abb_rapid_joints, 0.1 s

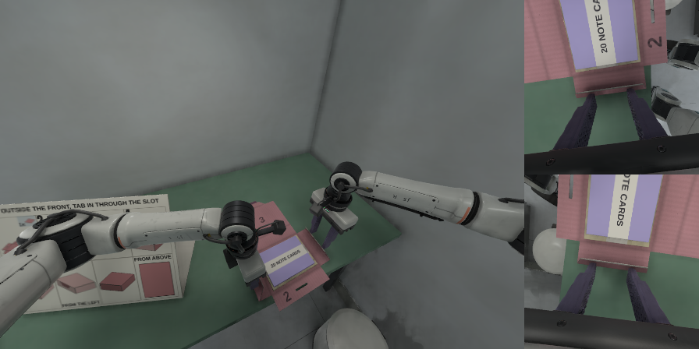R joints 72 41 -88 95 -102 81 -62, 466 -192 49, -2 4 -100, 90 45 0, 50. L joints 63 23 -85 111 -116 91 23, 353 35 49, 2 -3 -100, -90 -45 0, 50. Torso joints 404. Base. Head 0 40. Camera 155 0 583, 77 0 -64, 0 -100 0
T_ROB_R: MoveAbsJ [72.3,41.4,-87.6,95.3,-101.9,81.0,-62.2], vmax, fine, tool0;
T_ROB_R: g_MoveTo 49.9;
T_ROB_L: MoveAbsJ [63.2,22.8,-85.1,111.2,-115.9,91.3,23.1], vmax, fine, tool0;
T_ROB_L: g_MoveTo 50.0;
Set_torso [404.5];
Set_base [0.0,0.0,0.0];
Set_head [0.0,40.1];

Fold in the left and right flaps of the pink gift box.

T_ROB_R: MoveAbsJ [70.2,41.5,-86.8,94.3,-100.0,78.5,-63.8], vmax, fine, tool0;
T_ROB_L: MoveAbsJ [61.6,23.0,-85.4,110.4,-118.9,87.4,22.2], vmax, fine, tool0;
Set_base [-0.1,0.0,0.0];
